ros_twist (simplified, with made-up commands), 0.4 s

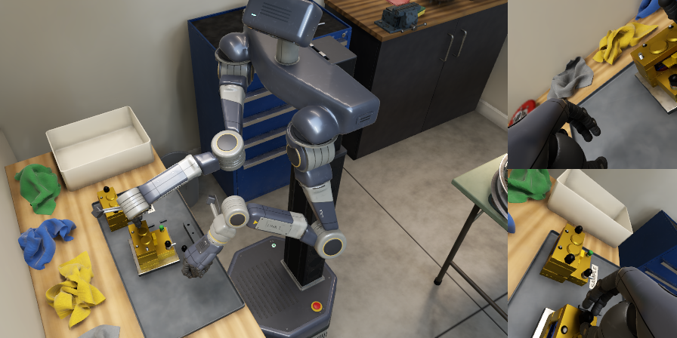R 518 -70 120, 0 0 -100, -24 -97 0, 15, tips 13 30 124, 24 61 126, 6 60 125, -10 43 56, -22 42 51. L 417 189 122, 0 0 -100, -100 0 0, 28, tips 15 -25 124, 23 -68 126, 6 -68 126, -10 -40 66, -22 -39 60. Base. Camera 638 915 1272, -34 -62 -71, -88 48 0

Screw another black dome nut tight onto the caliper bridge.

right_twist: {linear: {x: -0.001, y: 0.002, z: 0.007}, angular: {x: 0.02, y: 0.01, z: 1.97}}
right_gripper: {position: 0.029}
right_thumb: {thumb_x: 0.002, thumb_y: -0.010, thumb_z: 0.000}
right_index: {index_x: 0.000, index_y: 0.014, index_z: 0.000}
right_middle: {middle_x: 0.000, middle_y: 0.021, middle_z: -0.001}
right_ring: {ring_x: 0.001, ring_y: -0.002, ring_z: 0.013}
right_little: {little_x: 0.000, little_y: -0.005, little_z: 0.013}
left_twist: {linear: {x: -0.001, y: 0.000, z: 0.001}, angular: {x: 0.00, y: 0.00, z: 0.00}}
left_gripper: {position: 0.028}
left_thumb: {thumb_x: 0.000, thumb_y: 0.000, thumb_z: 0.000}
left_index: {index_x: 0.000, index_y: 0.000, index_z: 0.000}
left_middle: {middle_x: 0.000, middle_y: 0.000, middle_z: 0.000}
left_ring: {ring_x: 0.000, ring_y: 0.000, ring_z: 0.000}
left_little: {little_x: 0.000, little_y: 0.000, little_z: 0.000}
cmd_vel: {linear: {x: 0.000, y: 0.000}, angular: {z: 0.000}}
